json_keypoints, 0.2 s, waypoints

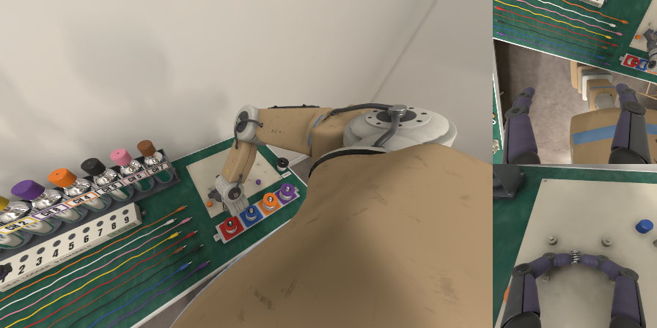R 419 -277 4, 71 -23 -67, -31 -95 0, 13, tips 0 -14 130, 0 16 131. L 294 184 448, 0 0 -100, 0 -100 0, 126, tips 0 75 146, 0 -74 147. Base. Head -49 51. Camera 68 -58 664, 41 -48 -77, -76 -65 0
{"right": {"points": [334.0, -249.2, 84.3, 424.0, -261.2, 4.0, 413.6, -292.8, 4.1], "thumb": [0.0, -13.8, 130.1], "index": [0.0, 16.0, 130.9]}, "left": {"points": [294.5, 183.7, 567.9, 294.3, 110.6, 447.9, 294.2, 256.7, 447.9], "thumb": [0.0, 74.6, 146.0], "index": [0.0, -74.0, 146.6]}, "base": [0.0, 0.0, 0.000], "head": [-0.861, 0.883]}

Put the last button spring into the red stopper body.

{"right": {"points": [334.2, -248.5, 95.4, 422.9, -263.0, 14.6, 413.8, -290.4, 14.7], "thumb": [0.0, -13.8, 129.0], "index": [0.0, 12.1, 128.9]}, "left": {"points": [294.5, 183.7, 567.9, 294.4, 110.6, 448.0, 294.3, 256.7, 447.9]}, "head": [-0.860, 0.882]}
